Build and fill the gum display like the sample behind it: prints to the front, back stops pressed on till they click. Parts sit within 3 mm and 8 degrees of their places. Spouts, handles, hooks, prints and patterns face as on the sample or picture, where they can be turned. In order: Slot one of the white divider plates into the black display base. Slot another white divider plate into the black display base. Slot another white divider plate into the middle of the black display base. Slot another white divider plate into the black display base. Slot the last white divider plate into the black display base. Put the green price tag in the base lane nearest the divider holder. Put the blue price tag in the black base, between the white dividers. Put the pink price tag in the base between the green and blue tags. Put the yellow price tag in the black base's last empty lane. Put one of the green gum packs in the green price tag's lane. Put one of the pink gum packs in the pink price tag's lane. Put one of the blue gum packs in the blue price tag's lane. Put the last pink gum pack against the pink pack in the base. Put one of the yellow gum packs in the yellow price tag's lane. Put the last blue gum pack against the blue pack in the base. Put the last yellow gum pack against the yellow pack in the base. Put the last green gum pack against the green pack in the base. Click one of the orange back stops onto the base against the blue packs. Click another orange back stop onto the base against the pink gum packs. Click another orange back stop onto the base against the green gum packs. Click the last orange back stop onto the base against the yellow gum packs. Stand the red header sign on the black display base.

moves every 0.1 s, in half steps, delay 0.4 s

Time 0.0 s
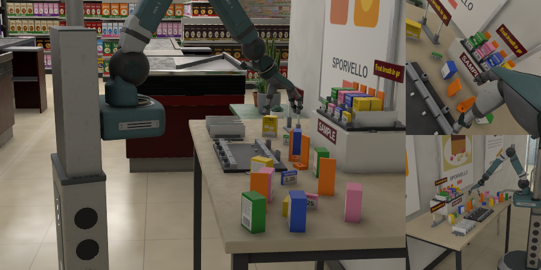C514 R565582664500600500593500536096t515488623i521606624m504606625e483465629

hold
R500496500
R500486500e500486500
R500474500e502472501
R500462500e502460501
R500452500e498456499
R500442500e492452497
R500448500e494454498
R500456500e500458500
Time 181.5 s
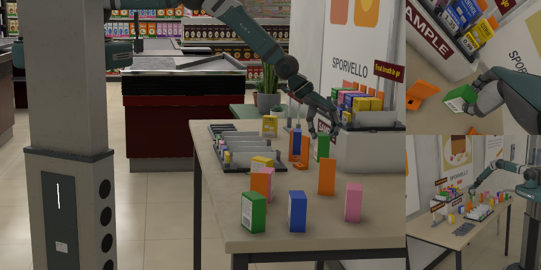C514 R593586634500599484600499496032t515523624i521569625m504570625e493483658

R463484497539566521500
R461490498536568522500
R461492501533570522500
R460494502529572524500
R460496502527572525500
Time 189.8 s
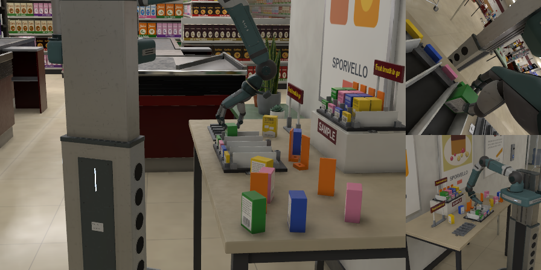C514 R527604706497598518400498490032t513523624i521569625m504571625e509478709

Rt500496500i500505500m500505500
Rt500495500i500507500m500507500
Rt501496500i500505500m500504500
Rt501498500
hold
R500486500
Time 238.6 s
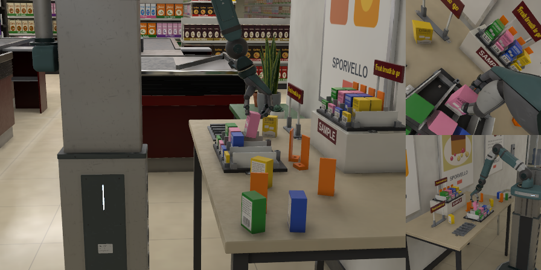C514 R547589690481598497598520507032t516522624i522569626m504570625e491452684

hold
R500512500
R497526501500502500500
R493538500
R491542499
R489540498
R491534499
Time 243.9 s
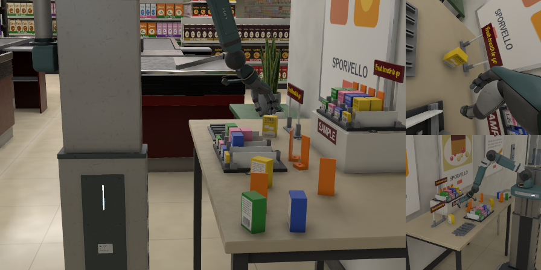C514 R564594732534590473564499577046t515516624i521577625m504577625e494466708

R506518574490474479500
R502520547494484487500
R499514523
R497506508
R498500503
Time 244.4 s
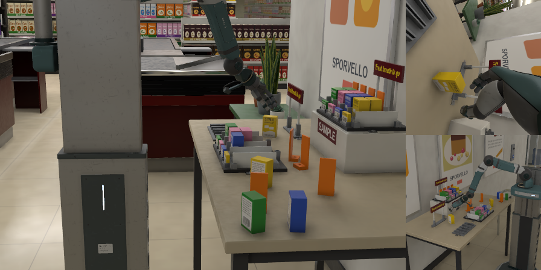C514 R569596757562575478535499594046t515516624i521577625m504577625e493477721

R499500502500500500500
hold
hold
hold
hold
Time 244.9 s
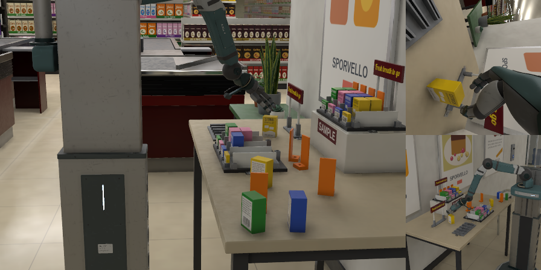C514 R569598760565573479532499595046t515516624i521577625m504577625e493480722

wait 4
R501514498
R501528498499500497500
R501534498
R498534499
R498532499500500500500
R499528502
R499516502
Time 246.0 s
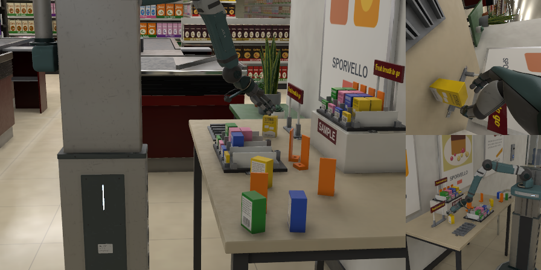C514 R570603760565573479531499595046t515516624i521577625m504577625e494484723

hold
hold
hold
hold
Rt500505500i500495500m500496500
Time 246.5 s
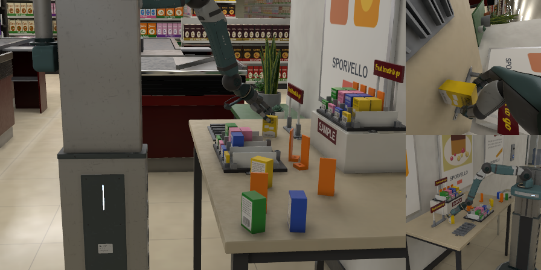C514 R569608760565573479531499595046t515516624i521577625m504577625e495489723

hold
Rt500505500i500495500m500496500
Rt500504500i500495500m500496500
Rt500504500i500495500m500496500
Rt500504500i500499500m500496500
Rt500499500m500496500
Rt500503499i500497499m500500499
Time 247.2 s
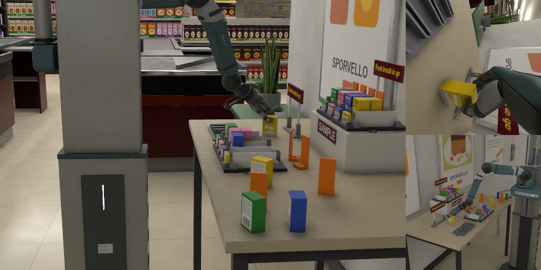C514 R569608760565573479531499595035t515521624i521571625m504572625e495489723

Rt501507499i500493499m500499500
Rt501509499
Rm500498500
Rm500497499
R500490500
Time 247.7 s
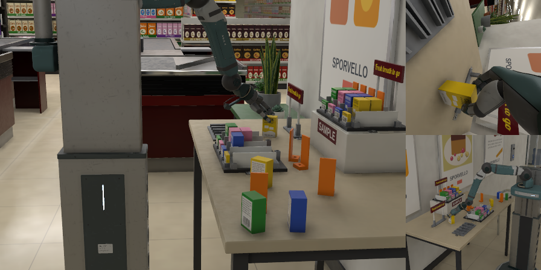C514 R569608760565573479531499595033t515522624i521569625m504570625e495489723

R500472500
R501446496
R501424488500502500500
R503422466500506500500
R505436438500510500500
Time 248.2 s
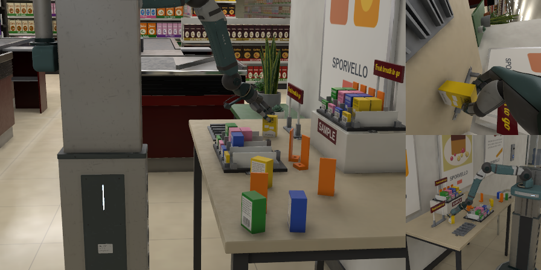C514 R569605760565573479531499595032t515523625i522569626m504570625e494486723

R505456417500514500500
R505470405500516500500
R502482403500516500500
R498490405500516500500
R497496418500514500500
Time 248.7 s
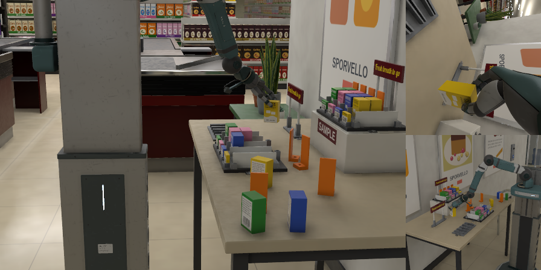C514 R570589749564573475537498593032t515523625i522569626m504570625e492470716

R495500439500510500500
R497500462
R499498483498502499500
hold
hold
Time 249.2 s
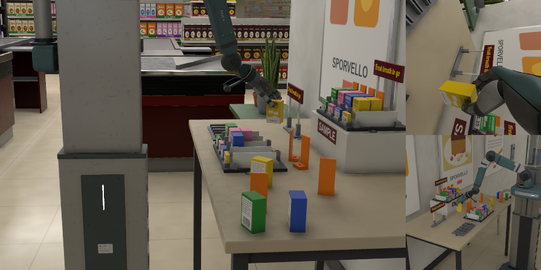C514 R569587727560573468549498587032t515523625i522569626m504570625e494465706

hold
B502500496
B509500486
R500500500 B520499471
R502500501 B531499456
B539498445
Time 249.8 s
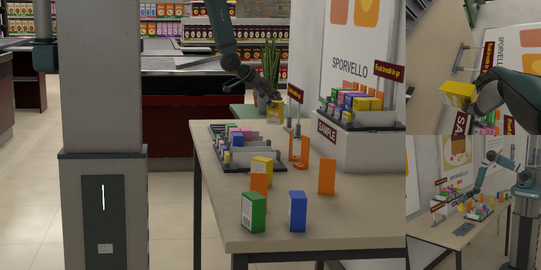C514 R569587725560573467550498587032t515523625i522569626m504570625e494464705

B545498436
R501500498t500508498 B549497429
B551497426
R500500500 B550497427
B547497432
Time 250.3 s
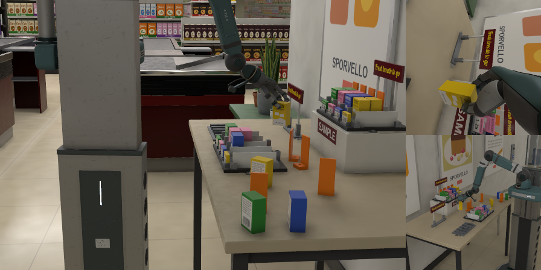C514 R577587715554572457564499577032t515523625i522569626m504570625e500464709

B541497439
B533498451
B525499465
R498500499 B515499480
R499500502
